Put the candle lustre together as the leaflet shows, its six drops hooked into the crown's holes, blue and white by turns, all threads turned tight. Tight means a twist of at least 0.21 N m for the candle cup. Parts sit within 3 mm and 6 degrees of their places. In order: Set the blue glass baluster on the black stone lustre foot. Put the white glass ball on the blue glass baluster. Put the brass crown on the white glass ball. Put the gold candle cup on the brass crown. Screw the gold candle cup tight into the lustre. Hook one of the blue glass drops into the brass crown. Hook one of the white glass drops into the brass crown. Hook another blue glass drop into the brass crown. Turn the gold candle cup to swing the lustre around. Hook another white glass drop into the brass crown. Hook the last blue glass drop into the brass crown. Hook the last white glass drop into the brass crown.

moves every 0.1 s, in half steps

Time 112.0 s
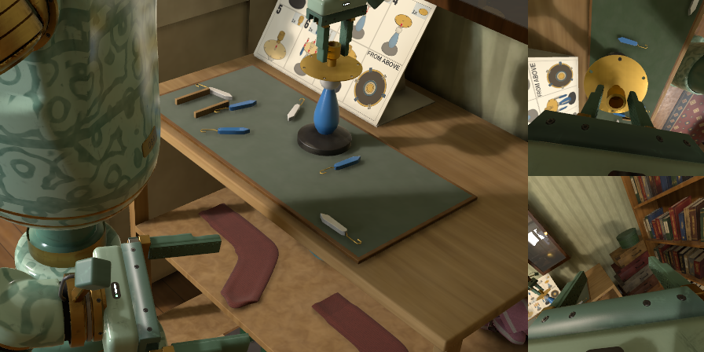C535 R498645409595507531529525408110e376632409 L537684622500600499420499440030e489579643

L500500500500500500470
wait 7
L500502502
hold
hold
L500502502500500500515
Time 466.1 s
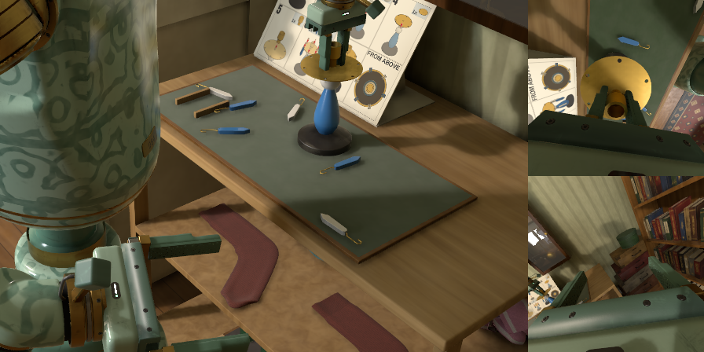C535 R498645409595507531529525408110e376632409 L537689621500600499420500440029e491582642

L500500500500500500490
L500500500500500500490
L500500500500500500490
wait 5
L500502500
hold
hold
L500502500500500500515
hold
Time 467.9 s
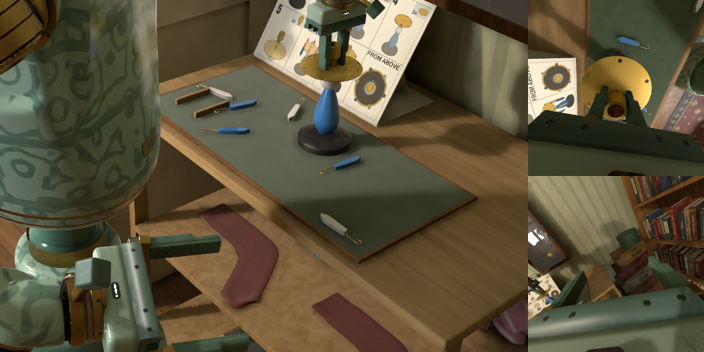C535 R498645409595507531529525408110e376632409 L537689621501600499420500440029e491582642

L500500502500500500471
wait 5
L500502500
hold
hold
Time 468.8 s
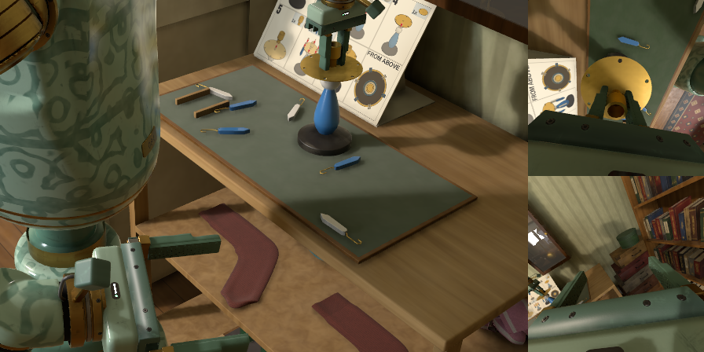C535 R498645409595507531529525408110e376632409 L537689621500600499420500440029e491582642

L498502500500500500515
hold
L500500500
L500500500
hold
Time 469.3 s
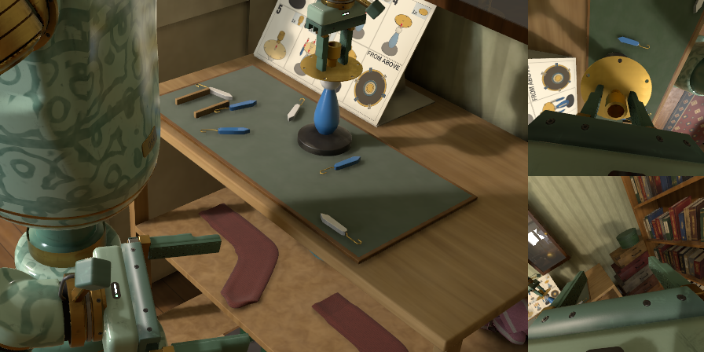C535 R498645409595507531529525408110e376632409 L537689621500600499420500440044e491582642

L500500500500500500460
L500500500500500500460
L500500500500500500467
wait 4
L500502500
hold
hold
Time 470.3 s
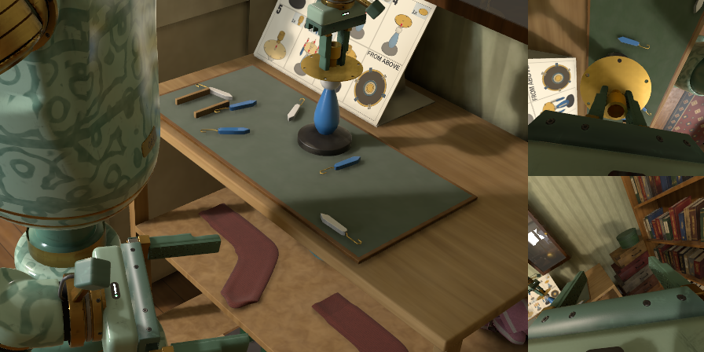C535 R498645409595507531529525408110e376632409 L537689621500600499420500440029e491582642

L500502500498500500515
hold
L498500500
hold
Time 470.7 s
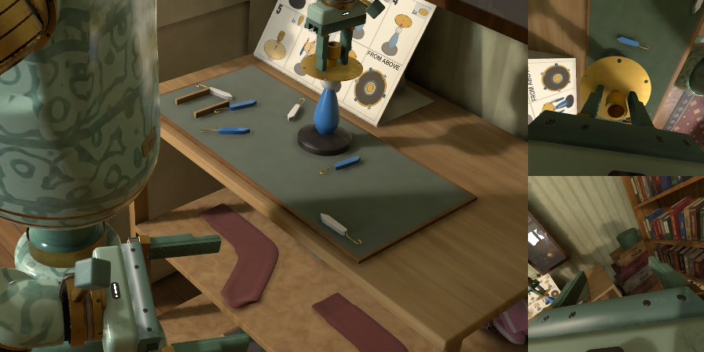C535 R498645409595507531529525408110e376633409 L537689621500600499420499440044e491582642

hold
hold
L500500500500500500460
L500500502500500500460
L500500500500500500464
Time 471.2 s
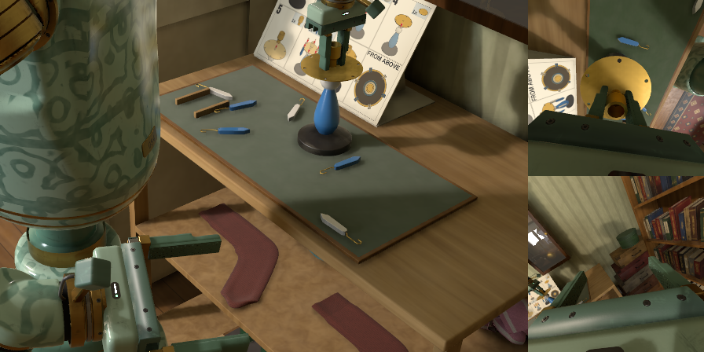C535 R498645409595507531529525408110e376632409 L537689621500600499420499440029e491582643

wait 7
L500502500
hold
hold
L500502502500500500515
hold
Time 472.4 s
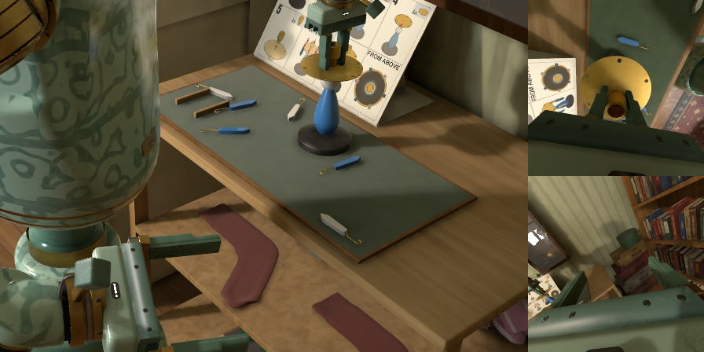C535 R498645409595507531529525408110e376632409 L537689621500600499420499440034e491582642

L500500500
hold
hold
hold
L498500500500500500460
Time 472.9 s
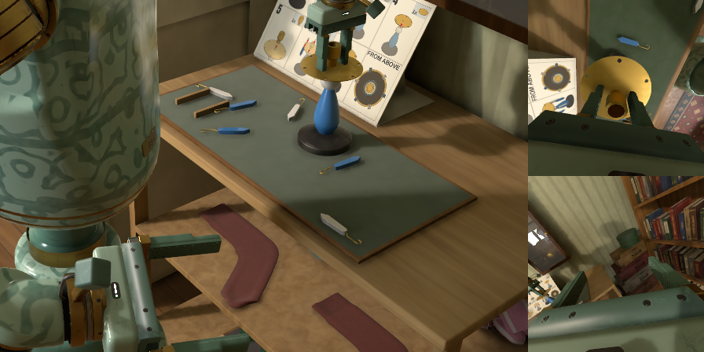C535 R498645409595507531529525408110e376632409 L537689621500600499420499440044e491582642

L498500500500500500460
L500500500500500500464
L500500500
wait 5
L500502500
hold
hold
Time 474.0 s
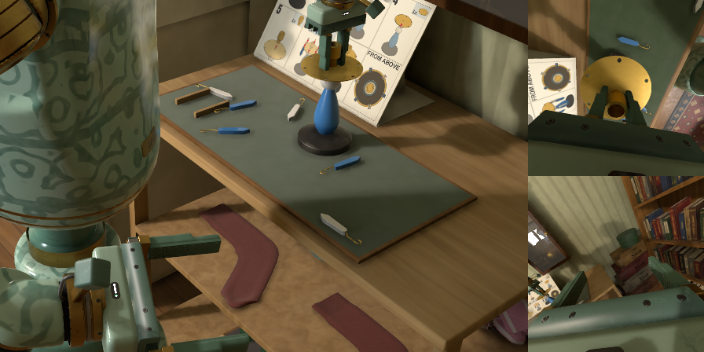C535 R498645409595507531529525408110e376632409 L537689621500600499420500440029e491582642

L500502500500500500515
hold
L500500500
hold
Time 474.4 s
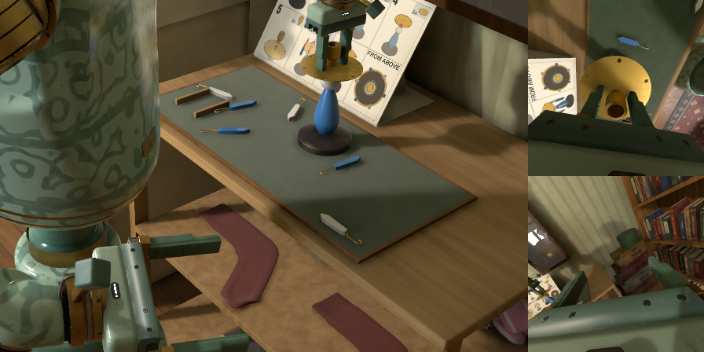C535 R498645409595507531529525408110e376633409 L537689621500600499420500440044e491582642

L500500502500500500460
L500500500500500500460
L500500500500500500471
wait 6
L500502500
hold
hold
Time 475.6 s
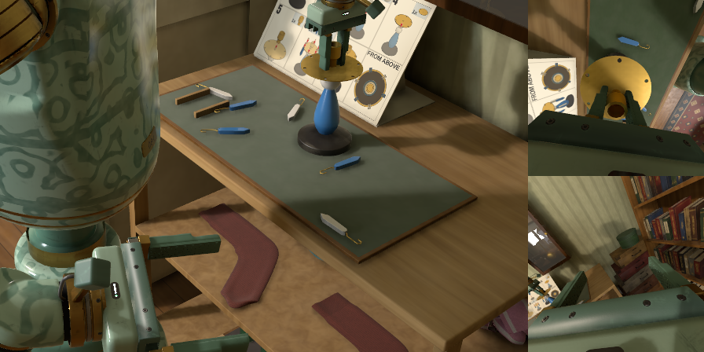C535 R498645409595507531529525408110e376632409 L537689621500600499420500440029e491582642

L500502500500500500515
hold
L500500500
hold
hold
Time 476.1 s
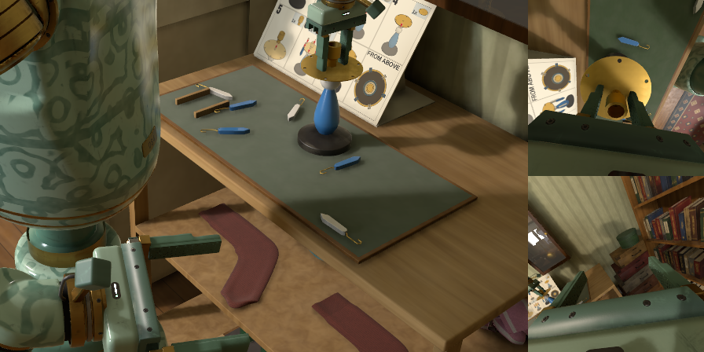C535 R498645409595507531529525408110e376633409 L537689621500600499420500440044e491582642

L498500500500500500460
L498500500500500500460
L500500500500500500461
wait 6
L500502500
hold
hold
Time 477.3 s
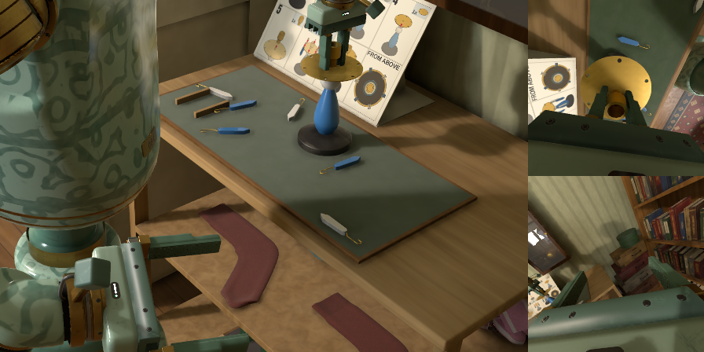C535 R498645409595507531529525408110e376632409 L537689621500600499420500440029e491582642

L500502500500500500515
hold
L498500500
hold
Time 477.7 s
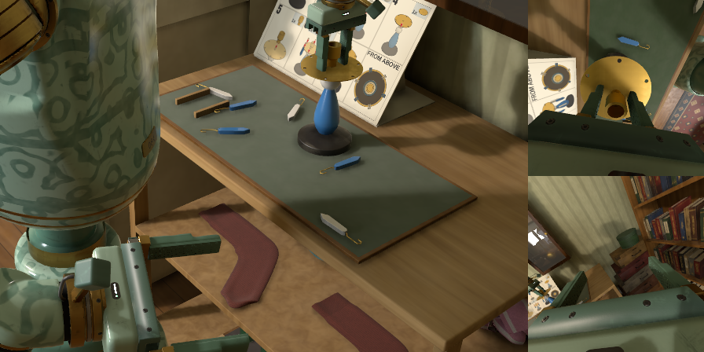C535 R498645409595507531529525408110e376633409 L537689621500600499420500440044e491582642

L500500502500500500460
L500500500500500500460
L500500500500500500465
hold
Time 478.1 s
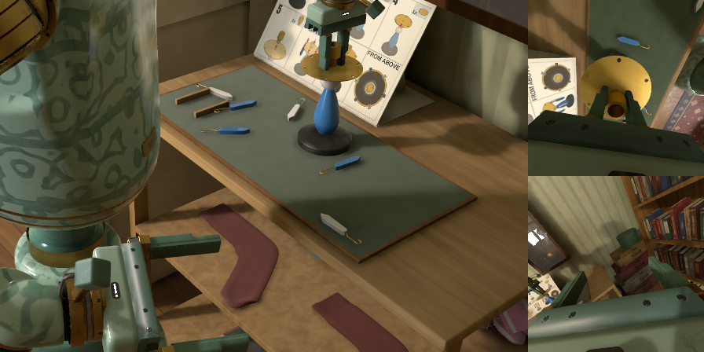C535 R498645409595507531529525408110e376632409 L537689621500600499420500440029e491582642

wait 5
L500502500
hold
hold
L500502500500500500515
hold
L500500500
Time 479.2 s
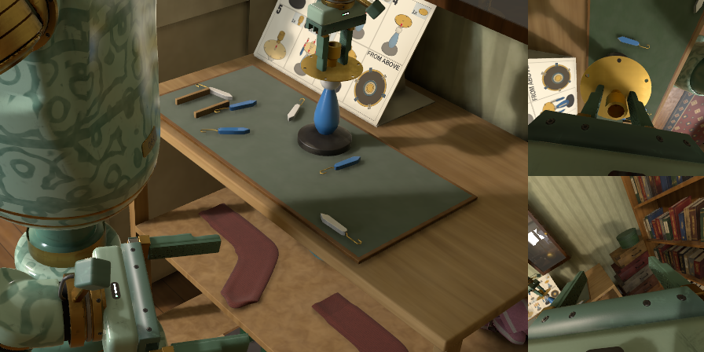C535 R498645409595507531529525408110e376632409 L537689621500600499420500440044e492582642

hold
hold
L500500500498500498460
L500500500498500498460
L498500500500500500461
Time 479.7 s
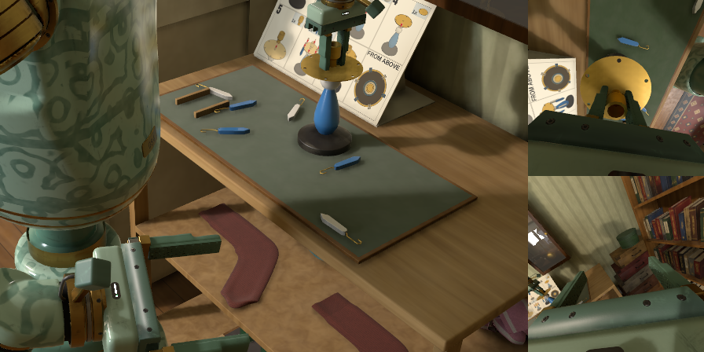C535 R498645409595507531529525408110e376632409 L537689621501600498420500440029e491582643

hold
hold
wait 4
L500502500
hold
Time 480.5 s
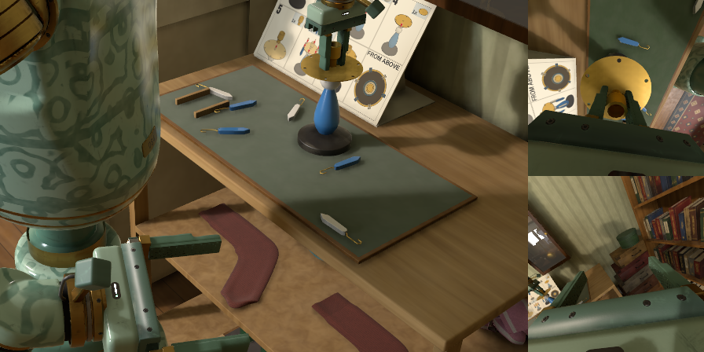C535 R498645409595507531529525408110e376632409 L537689621500600499420500440029e491582642

hold
hold
L498502500500500500515
hold
L500500500
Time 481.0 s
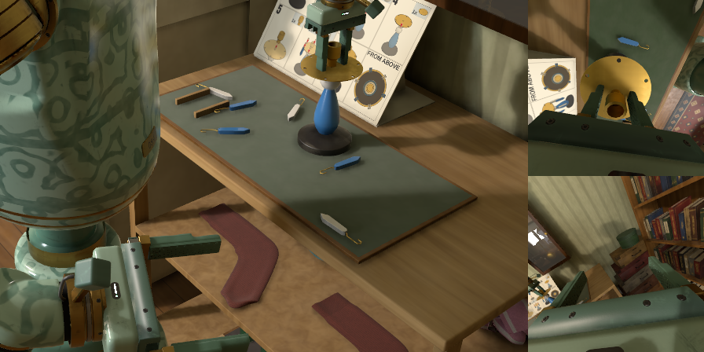C535 R498645409595507531529525408110e376632409 L537689621501600499420500440044e491582642

L500500502
L500500502500500500460
L500500500500500500460
L500500500500500500470
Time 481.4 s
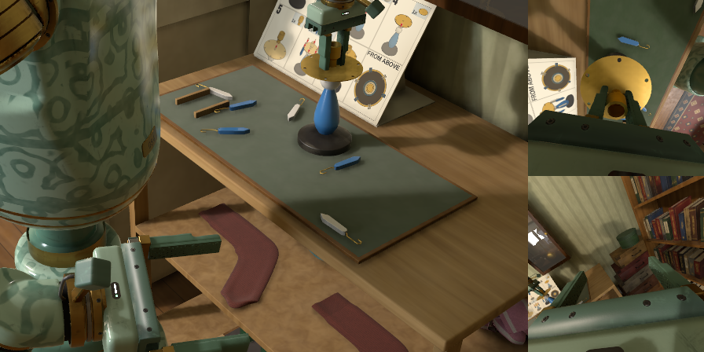C535 R498645409595507531529525408110e376632409 L537689622500600499420500440029e491582642

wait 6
L500502500
hold
hold
L500502500500500500515
L500500500
hold
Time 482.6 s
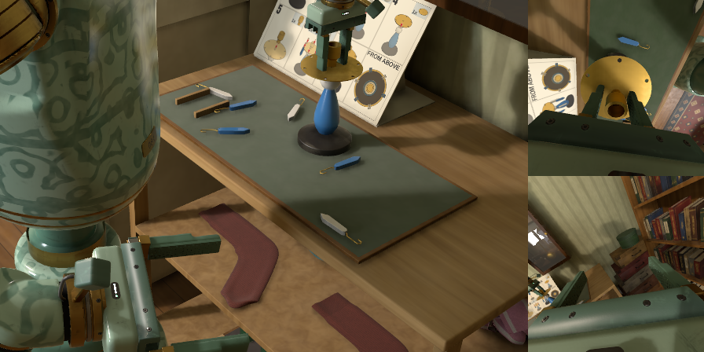C535 R498645409595507531529525408110e376633409 L537689621500600499420500440044e491582642

hold
L500500500500500500460
L500500500500500500460
L500500500500500500460
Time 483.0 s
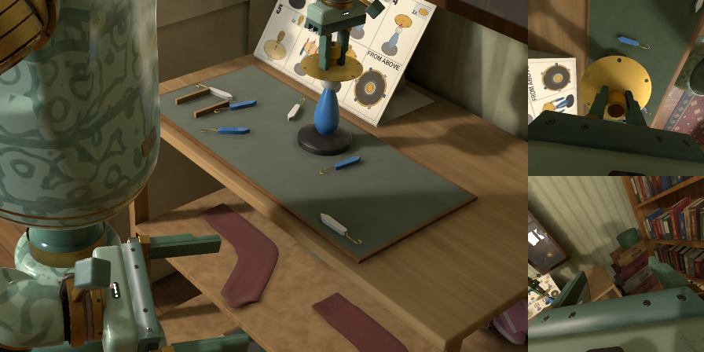C535 R498645409595507531529525408110e376632409 L537689621500600499420500440029e491582642

L500500500500500500490
L500500500500500500490
L500500500500500500490
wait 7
L500500500500500500515
hold
hold
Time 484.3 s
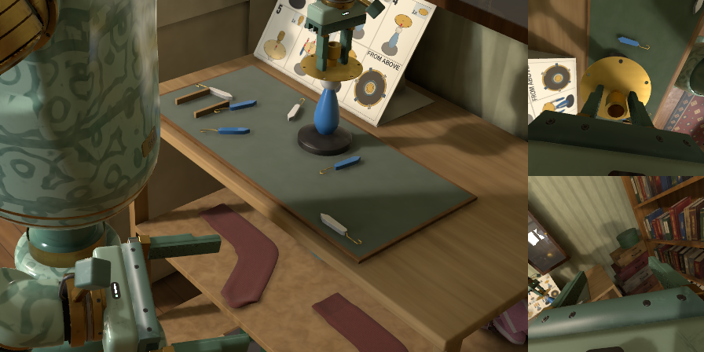C535 R498645409595507531529525408110e376632409 L537689621500600499420500440044e491582642

hold
L498500500500500500460
L498500500500500500460
L500500500500500500471
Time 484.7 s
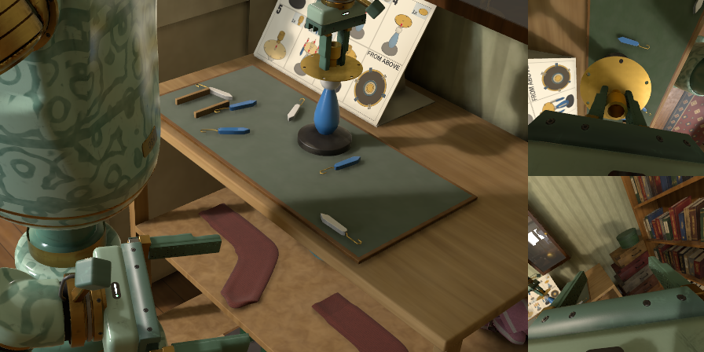C535 R498645409595507531529525408110e376632409 L537689621500600499420500440029e491582642

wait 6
L500502500
hold
hold
L500502500500500500515
hold
L500500500
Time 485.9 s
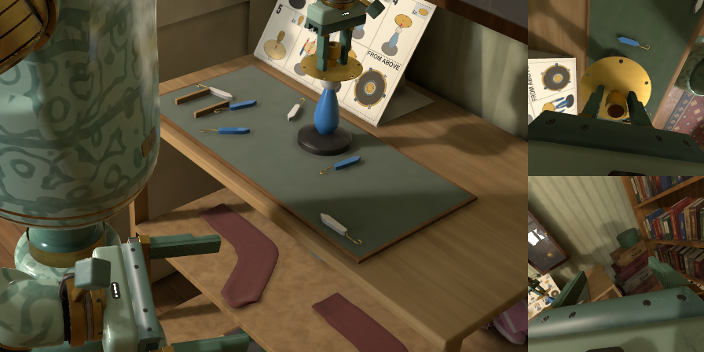C535 R498645409595507531529525408110e376632409 L537689621500600499420500440044e491582642

hold
hold
L498500500500500500460
L500500500500500500460
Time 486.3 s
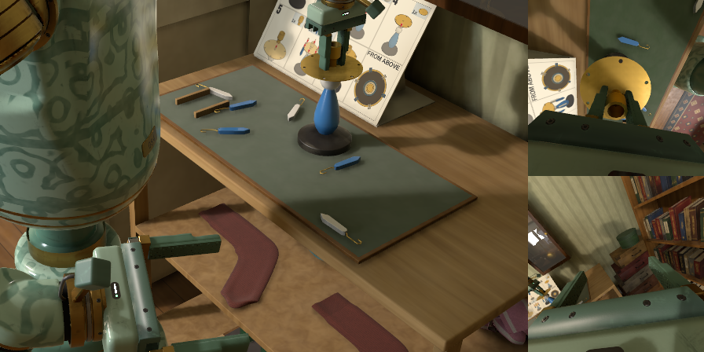C535 R498645409595507531529525408110e376632409 L537689621500600499420500440029e491582642

L500500500500500500470
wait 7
L500502500
hold
hold
L500502500500500500515
